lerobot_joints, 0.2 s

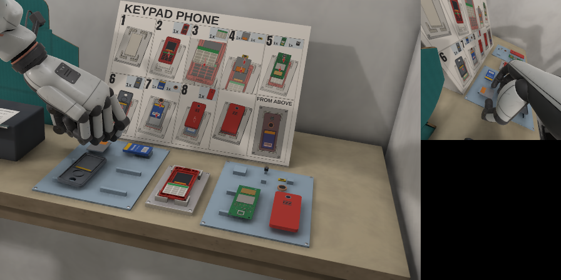R joints -24 25 87 -69 93 106, 675 101 31, 26 -3 -96, -2 -100 2, 21, tips 24 37 155, 24 97 157, 9 62 105, -14 57 94, -31 55 84. Torso joints 321. Base. Camera -205 -249 486, 90 11 -42, 17 -98 10
{"j1.pos": -24.4, "j2.pos": 25.2, "j3.pos": 87.0, "j4.pos": -69.2, "j5.pos": 92.7, "j6.pos": 106.1, "grip.pos": 16, "thumb_x.pos": 23.8, "thumb_y.pos": 36.7, "thumb_z.pos": 154.8, "index_x.pos": 23.7, "index_y.pos": 96.9, "index_z.pos": 156.8, "middle_x.pos": 8.8, "middle_y.pos": 61.6, "middle_z.pos": 105.1, "ring_x.pos": -13.8, "ring_y.pos": 57.3, "ring_z.pos": 93.6, "little_x.pos": -30.5, "little_y.pos": 55.3, "little_z.pos": 84.3, "t1.pos": 320.5, "forward.pos": 0.0, "left.pos": 0.0, "turn_left.pos": 0.0}

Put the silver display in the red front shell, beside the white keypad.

{"j1.pos": -23.8, "j2.pos": 25.5, "j3.pos": 87.7, "j4.pos": -69.0, "j5.pos": 91.8, "j6.pos": 107.0, "grip.pos": 16, "thumb_x.pos": 23.6, "thumb_y.pos": 37.4, "thumb_z.pos": 154.7, "index_x.pos": 23.4, "index_y.pos": 96.9, "index_z.pos": 156.7, "middle_x.pos": 8.8, "middle_y.pos": 61.7, "middle_z.pos": 105.3, "ring_x.pos": -13.9, "ring_y.pos": 57.3, "ring_z.pos": 93.2, "little_x.pos": -30.2, "little_y.pos": 55.3, "little_z.pos": 83.9, "t1.pos": 320.5, "forward.pos": 0.0, "left.pos": 0.0, "turn_left.pos": 0.0}
